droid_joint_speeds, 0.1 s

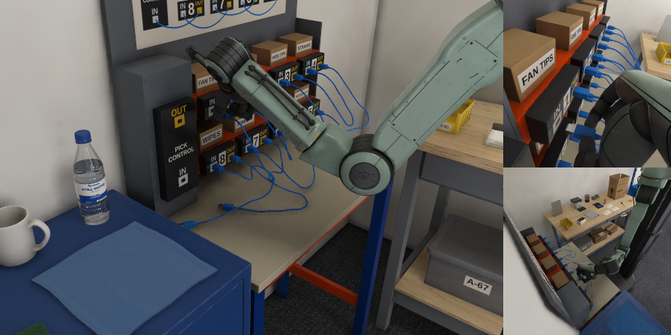R joints -28 23 104 -47 -110 97, 645 118 251, 45 5 -89, 10 -99 0, 3, tips 21 40 129, 24 69 132, 8 55 75, -14 52 67. Torso joints 735. Base. Camera -176 830 714, 63 -61 -48, -69 -72 2

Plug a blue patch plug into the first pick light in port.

[-0.03, 0.10, -0.21, -0.20, 0.01, 0.00, 1.00, 0.000, 0.000, 0.000, 0.000, 0.000, 0.000, 0.000, 0.000, 0.000, 0.000, 0.000, 0.000, 0.000, 0.000, 0.000, 0.00]
